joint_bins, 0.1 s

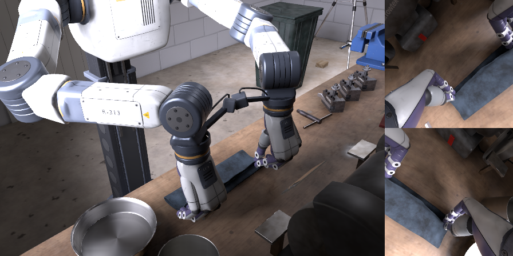R joints 71 33 -71 68 70 -87 29, 620 -228 905, -53 -2 -85, 85 4 -53, 0, tips 15 40 125, 21 51 126, 4 50 126, -13 47 122, -28 49 109. L joints 75 -3 -73 43 64 -87 37, 626 -31 905, -53 6 -84, -84 11 54, 0, tips 14 -40 126, 23 -51 126, 4 -48 126, -13 -47 121, -27 -50 110. Torso joints 711. Base. Camera 989 -529 1371, -65 54 -52, 66 75 -5

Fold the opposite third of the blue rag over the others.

128 128 128 128 128 128 128 9 128 120 129 128 137 130 128 136 129 128 133 128 129 134 128 129 129 126 130 130 128 129 0 128 138 128 129 119 129 128 119 129 128 120 128 128 119 129 128 128 128 128
